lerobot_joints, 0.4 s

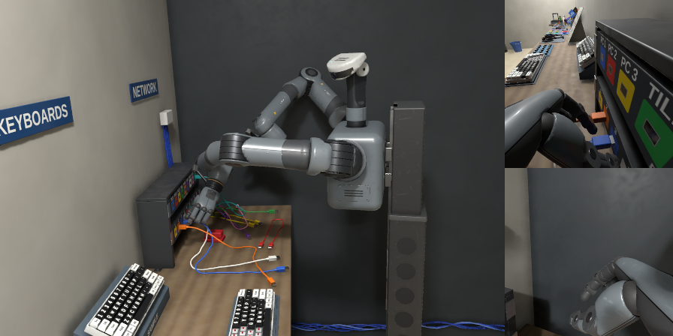R joints 126 64 -110 127 -119 104 -16, 511 -189 281, 67 -13 -73, 20 -91 35, 9, tips 26 28 124, 25 65 125, 6 44 75, -13 40 67. L joints 94 35 -97 76 -109 101 2, 610 132 106, 52 16 -84, 37 -93 6, 27, tips 33 -10 124, 25 -63 125, 6 -43 75, -13 -40 67. Torso joints 604. Base. Camera -72 1486 674, 30 -92 -25, -95 -30 -5
{"right_j1.pos": 126.2, "right_j2.pos": 63.8, "right_j3.pos": -109.6, "right_j4.pos": 127.3, "right_j5.pos": -118.8, "right_j6.pos": 104.1, "right_j7.pos": -16.4, "right_grip.pos": 10, "right_thumb_x.pos": 25.6, "right_thumb_y.pos": 28.3, "right_thumb_z.pos": 124.1, "right_index_x.pos": 25.1, "right_index_y.pos": 64.5, "right_index_z.pos": 124.7, "right_middle_x.pos": 5.6, "right_middle_y.pos": 43.9, "right_middle_z.pos": 74.9, "right_ring_x.pos": -13.1, "right_ring_y.pos": 40.4, "right_ring_z.pos": 67.0, "left_j1.pos": 94.2, "left_j2.pos": 34.8, "left_j3.pos": -97.2, "left_j4.pos": 75.5, "left_j5.pos": -108.9, "left_j6.pos": 101.5, "left_j7.pos": 1.9, "left_grip.pos": 28, "left_thumb_x.pos": 33.2, "left_thumb_y.pos": -9.6, "left_thumb_z.pos": 123.5, "left_index_x.pos": 24.9, "left_index_y.pos": -62.8, "left_index_z.pos": 124.7, "left_middle_x.pos": 5.6, "left_middle_y.pos": -43.5, "left_middle_z.pos": 74.6, "left_ring_x.pos": -13.1, "left_ring_y.pos": -40.3, "left_ring_z.pos": 66.8, "t1.pos": 604.3, "forward.pos": 0.0, "left.pos": 0.0, "turn_left.pos": 0.0}

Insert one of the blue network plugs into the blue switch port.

{"right_j1.pos": 126.2, "right_j2.pos": 64.3, "right_j3.pos": -109.8, "right_j4.pos": 127.4, "right_j5.pos": -119.1, "right_j6.pos": 103.9, "right_j7.pos": -16.6, "right_grip.pos": 10, "right_thumb_x.pos": 25.5, "right_thumb_y.pos": 28.5, "right_thumb_z.pos": 124.1, "right_index_x.pos": 24.7, "right_index_y.pos": 64.5, "right_index_z.pos": 124.7, "right_middle_x.pos": 5.6, "right_middle_y.pos": 44.2, "right_middle_z.pos": 75.1, "right_ring_x.pos": -13.0, "right_ring_y.pos": 40.6, "right_ring_z.pos": 67.0, "left_j1.pos": 95.7, "left_j2.pos": 36.2, "left_j3.pos": -99.1, "left_j4.pos": 82.1, "left_j5.pos": -111.9, "left_j6.pos": 99.7, "left_j7.pos": -1.5, "left_grip.pos": 45, "left_thumb_x.pos": 17.2, "left_thumb_y.pos": 6.9, "left_thumb_z.pos": 122.7, "left_index_x.pos": 24.5, "left_index_y.pos": -63.2, "left_index_z.pos": 125.2, "left_middle_x.pos": 5.6, "left_middle_y.pos": -43.4, "left_middle_z.pos": 74.6, "left_ring_x.pos": -13.0, "left_ring_y.pos": -40.4, "left_ring_z.pos": 66.7, "t1.pos": 604.2, "forward.pos": 0.0, "left.pos": 0.0, "turn_left.pos": 0.0}
